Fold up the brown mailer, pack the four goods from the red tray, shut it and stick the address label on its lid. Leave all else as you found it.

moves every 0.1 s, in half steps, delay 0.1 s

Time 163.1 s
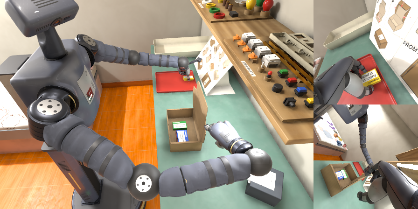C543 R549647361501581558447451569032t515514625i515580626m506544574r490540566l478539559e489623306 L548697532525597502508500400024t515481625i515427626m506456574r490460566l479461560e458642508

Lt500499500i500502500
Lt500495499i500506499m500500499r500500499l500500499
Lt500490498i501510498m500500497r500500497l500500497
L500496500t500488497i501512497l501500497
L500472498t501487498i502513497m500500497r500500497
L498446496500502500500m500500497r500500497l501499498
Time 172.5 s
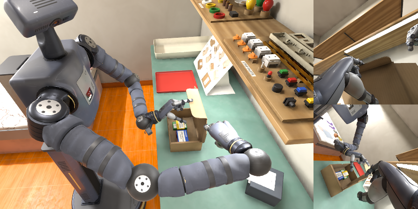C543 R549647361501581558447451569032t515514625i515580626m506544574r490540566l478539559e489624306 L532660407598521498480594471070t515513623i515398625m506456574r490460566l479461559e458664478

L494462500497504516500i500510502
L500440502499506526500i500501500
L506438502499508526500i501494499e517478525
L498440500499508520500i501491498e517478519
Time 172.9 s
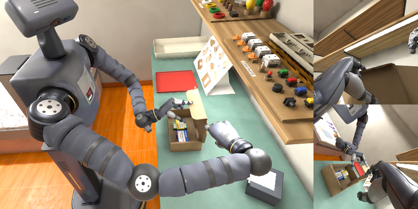C543 R549647361501581558447451569032t515514625i515580626m506544574r490540566l478539559e489624306 L531655407596528496472591469063t515513623i514412628m506456574r490460566l479461559e457663479

L480446499501506514500i501487497e508488512
L452460498500502508500i500486496e496502504
L436474498i500487496e488510500
L454488500
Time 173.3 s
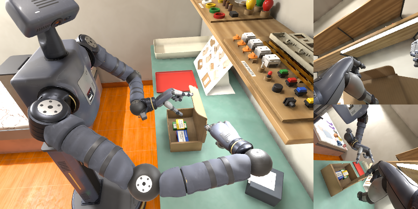C543 R549648361501581558447451569032t515514625i515580626m506544574r490540566l478539559e489624306 L526644406592539492460587470067t515513623i515404627m506456574r490460566l479461559e459661482

hold
hold
hold
hold
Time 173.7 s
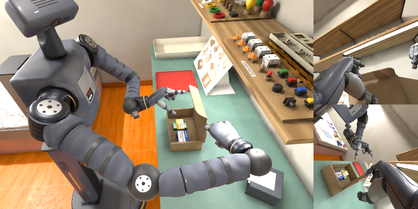C543 R549647361501581558447451569032t515514625i515580626m506544574r490540566l478539559e489624306 L521643406592539492460587470070t515513623i515399625m506456574r490460566l479461559e458662482

hold
L498498500
L498498498
hold
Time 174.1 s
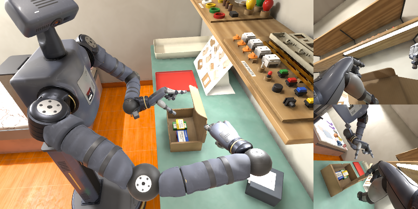C543 R549647361501581558447451569032t515514625i515580626m506544574r490540566l478539559e489624306 L520643406592539492460587470070t515513623i515399625m506456574r490460566l479461559e458662482

hold
hold
hold
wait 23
R498498506 L501498518506506514500t500489502i500505500
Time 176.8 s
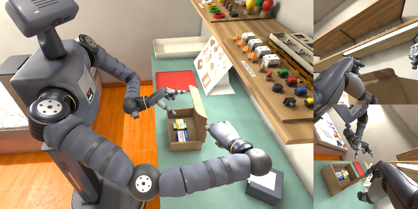C543 R549647361501581558447451569032t515514625i515580626m506544574r490540566l478539559e489624306 L520643406592539492460587470070t515513623i515399625m506456574r490460566l479461559e458662481

R498498510500500502500 L501494536513512526500t500482501i500511500
R499498514 L500492544515514529500t500484501
R499498514500500502500 L500492544515512531500t500488500e506460556
R498498512 L501494540515512531500t500494500i500507499e508456554
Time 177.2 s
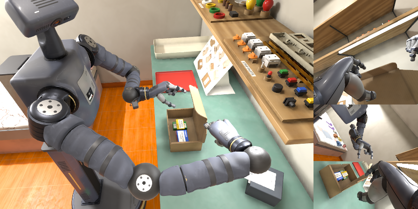C543 R549647363500581558447450569032t515514625i515580626m506544574r490540566l478539559e489624306 L520642412584553489446582480049t515497624i515410626m506456574r490460566l479461559e457658490

R498498510500502502500 L501494538515514531500t500493500i500510500e506454554
R498498510498502502500 L501494538515514531500t500494500i500505500e506452552
R496498510498500502500 L501494540513514532500i500504500
R498500512500500502500 L501494540513514534500t500498500i500503500
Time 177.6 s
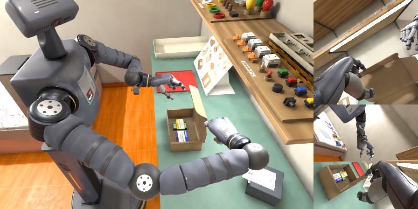C543 R549647366499582558449450570032t515514625i515580626m506544574r490540566l478539559e489624307 L520642422566575489425566496036t515488624i515418625m506456574r490460566l479461559e459648502

R498502512 L503496540515514533500t500495500i500508500m500500498r500500498l500500499
R498502510500500502500 L507498538515512531500t500499500i500502500m499500500r500500501l501500500
R498502508 L509500536515514529500i500499500m500500501r500500501
R500502506 L509500534511522522500m500500501l500500501
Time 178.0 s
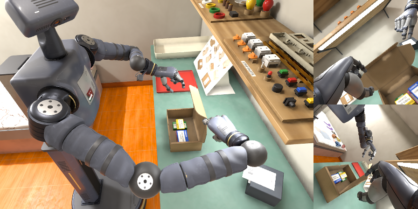C543 R548647368498582558449449570032t515514625i515580626m506544574r490540566l478539559e490625308 L520642430545589493412545511030t515485624i515423625m506456573r490460565l479461559e459637511

R498502506 L509502534506528514500
R498500508 L509502536502534508500
R498500508 L509504534500536504500
R498502506 L513504532500538500500
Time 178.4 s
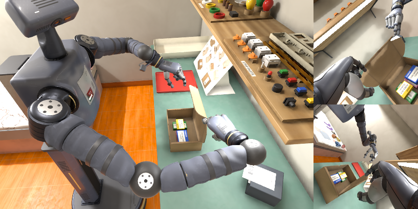C543 R548647370498582558449449570032t515514625i515580626m506544574r490540566l478539559e490625308 L522642438534593488413536533033t515486624i515421625m506456574r490460566l478461560e452627521

R498504506 L515506531500538500500
R500504506 L517506531500538502500
R500504506 L517506531500536502500
R500504506 L517506531500536502500
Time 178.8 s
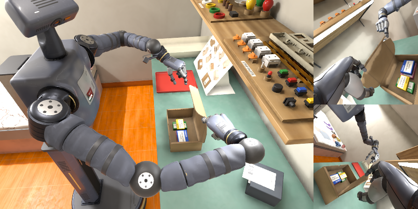C543 R548648371498582558449449570032t515514625i515580626m506544574r490540566l478539559e490626309 L525643444529594480425535556033t515486624i515421625m506456574r490460566l478461560e443620528

R500504506 L519506527500538502500
R500504506 L521504523500538500500
R500504504 L521504519500538500500
R500504504 L518504513500538496500
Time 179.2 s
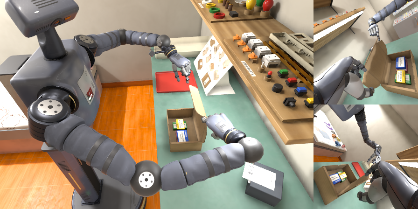C543 R548649372498582558449449570032t515514625i515580626m506544574r490540566l478539559e490626310 L529644450522594473443535575033t515486624i515421625m506456574r490460566l478461560e443618529

R500504506 L516504509496536488500
R498504506 L514502507493534484500
R498504506 L512502508493534484500
R498504506 L514502505493534484500e525518479
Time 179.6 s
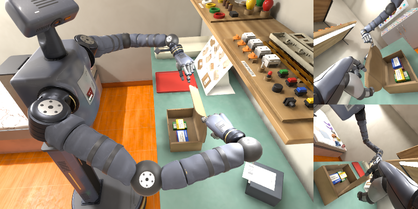C543 R548650374498582558449449570032t515514625i515580626m506544574r490540566l478539559e490627310 L533645452521591464468541585033t515486624i515421625m506456574r490460566l478461560e447622525

R500504506 L516504503493532484500e529516477
R500504506 L518504501493532484500e535516473
R500506506 L518504501493534484500
R498504506 L518502501493534484500
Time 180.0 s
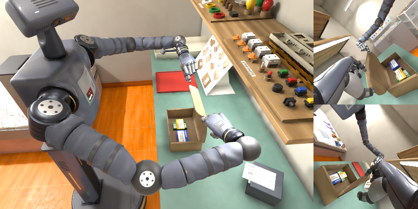C543 R548651375498582558449449570032t515514625i515580626m506544574r490540566l478539559e490627311 L537645453521586454495548588033t515486624i515421625m506456574r490460566l478461560e454626520

R498504506 L518502501493532484500
R500504504 L518502501493532484500
R500504504 L518502499495534484500
R500504506 L518504497495534484500
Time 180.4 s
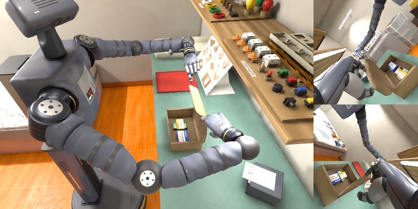C543 R548652376498582558449449570032t515514625i515580626m506544574r490540566l478539559e490628311 L540646453519582446519551584033t515486624i515421625m506456574r490460566l478461560e463629512

R500506506 L516508493495530486500
R498506506 L513516484496520490500
R498504506 L511524470498512496500
R498502506 L507532460
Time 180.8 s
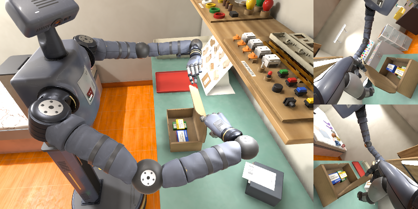C543 R548653378498582558449449570032t515514625i515580626m506544574r490540566l478539559e490628312 L544648450514577438543551574033t515486624i515421625m506456574r490460566l478461560e473628502

R500504504500502502500 L502532456502498502500
R498504502498510510500 L501522472502492512500
R498500500497520518500 L500506492505486524500e498498504
R498498496497524522500 L500500502505482530500e496492510
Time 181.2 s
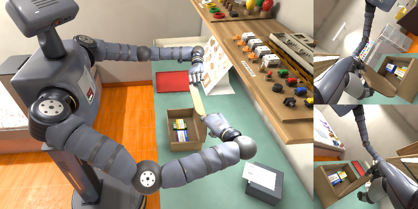C543 R547654378497582557453448572032t515514625i515580626m506544574r490540566l478539559e490629312 L545654443512578439540552575033t515486624i515421625m506456574r490460566l478461560e475631497

R498500496497524522500 L500498502505482532500
R500502498497524522500 L500500502505482532500
R500502498497524522500e485502475 L500500502505480530500i499499500
R494502498499526524500 L496502500501476530500
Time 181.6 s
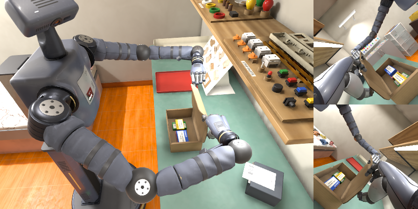C543 R547654378493583556479444580032t515514625i515580626m506544574r490540566l478539559e486631307 L544654443499582443514556582032t514486624i516421626m506456574r490460566l478461560e475629499

R490500500501528526500 L492502498497474528500
R488500500503528526500 L488500498495472526500
R488502500505526526500t502499500 L490500498495472526500t504501500
R490502502507522524500 L492502496493476524500i498497499
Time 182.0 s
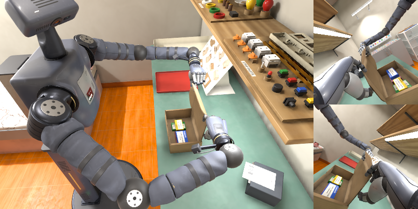C543 R545654378488581558507442581032t513514625i515579626m506544574r490540566l478539559e481633300 L542654443494580441486558580031t513485624i516422626m506456574r490460566l478461560e469632503

R494502502509518522500 L494502496489482520500t505502500i499496499
R494504502511516522500t504499500 L494504496487484520500
R494504502511516522500i499502500 L494504496489484520500t505502501i499495500
R492504504511516522500t504499500 L494504496489484520500e481508515
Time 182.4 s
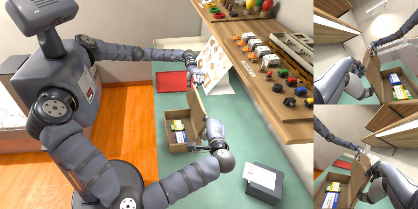C543 R544655378484574565528440575031t513514624i516579626m506544574r490540566l478539559e477636297 L541654442490574433465560572031t514485624i515422625m506456574r490460566l478461560e464635507

R492504504513516522500t504498500e481510485 L494504494487484520500i498495501
R492504504517518519500t504498500 L492506492483480519500
R492506506521522519500t504499500 L492506492477476517500t504502500i499496500
R490506508523524519500t504499500i499502499 L490506492475476517500
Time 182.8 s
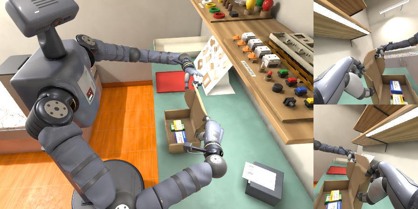C543 R542655380482564575546438563033t515513624i515579626m506544574r490540566l478539559e472639293 L539655441489564424448562559034t515487625i514419626m506456574r490460566l478461560e459638510

R488506508525526517500i499502499 L492506490475476517500t503501500e454546498
R490506510526526513500t503500500e448560510 L492506490472476511500e449562484
R490506510528524509500t502501500e443576528 L492508488470474505500t500496500i500503500e447572470
R492508510530524505500e441576536 L494508488470474503500t499492499i501508500m500500498r500500498l501500498e447572462
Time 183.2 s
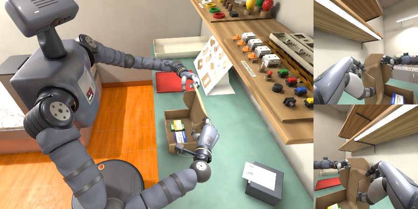C543 R540656382491546588564435541034t517513624i514580625m506544574r490540566l478539559e463648293 L538655439499546411433566535035t517487625i514418625m506456574r490460566l478461560e449648509

R492508510528524505500t501501500i501501500e443570542 L494508490472476503500t499487499i501513499m500500497r500500497e452564458
R496504508518514503500 L496506494482486503500i501511499m500500497l501499497e469540471
R500502504i501500501 L500506498t500493499m500500497r500500497l501500497
Rt500501501i500499501 Lt501499500i500504500m500500497r500500497
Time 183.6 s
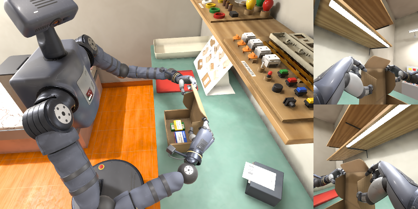C543 R539656383502531595570432521034t517513624i515581625m506544574r490540566l478539559e452662300 L537655437511531406429569515024t515479624i516424625m506456571r490460564l479461557e440661502

R502502502500502500500 Lt500501500i499502500m500500497r500500497l500500498
Rt499504500i500496500 Lt500503501i499502500m500500497r500499498
Rt499508499i501492499m500500498r500500498l500500498 Lt500504500i499501499m500500499
Rt499511499i501489499m500500497r500500497l501500497 Lm500500501r499499501l500500501
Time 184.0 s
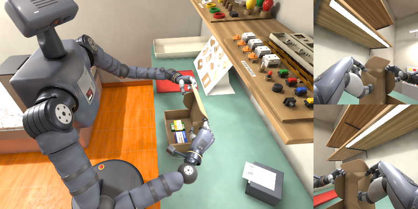C543 R540656383503531595570432521032t516515625i515579626m506544574r490540566l478539559e452662300 L537656436511531406429569515025t515479624i516422626m506456567r491459560l479460555e440661502

Rt500507499i500494499m500500497 Lt500503500i499501500m500500503
R502500504i500496500m500500497r500500497l501501497 Lr500500502l500500502
Rt500502500m500500497r500500497 Li499501500m500500503r500500502l500500502
R502500502t500501500i500499500m500500497r500501498 Lt500502501
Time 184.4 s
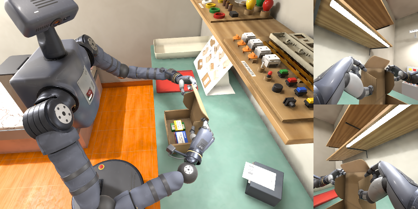C543 R540656384502531595570432521024t515520624i516575625m506544571r490540563l479539556e452662300 L537656437511531406429568514028t515482624i516421626m506456570r490459562l479460556e440661502

Rm500500499 Lt500502500r500500502
Rt500499500i499500500m500500501r500501501l500500501 Lm500500501l501500501
Ri499500500m500500502r500500502l500499502
R500500500504504498500i500501500m500500502l500500502 L500502502496496498500i499501500
R500500498512510496500t500496500i500503500m500500503r500500502l500500502 L500502504490490494500t500503500i499499500m500500501r500501501l500500501
